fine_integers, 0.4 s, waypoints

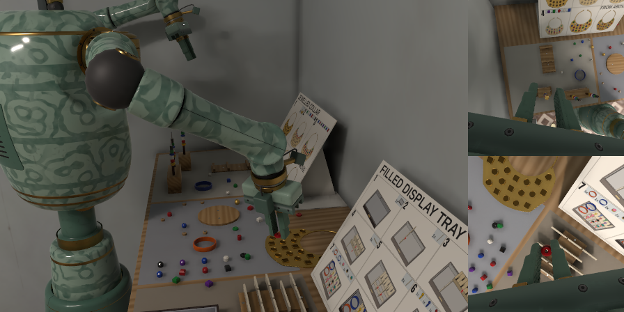R 153 -601 136, 25 3 -97, 16 -99 1, 16. L 557 124 408, 19 -34 -92, -86 -50 0, 26. Base. Camera -505 -1140 591, 67 67 -32, 70 -71 -4
15337,-60133,13561,-30932,-2440,-3908,1613,55665,12383,40762,25145,-14418,5036,2640,0,0,0

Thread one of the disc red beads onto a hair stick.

22558,-51747,15825,-30901,-2439,-4020,1315,55666,12386,40812,25140,-14418,5046,2640,3,1,3
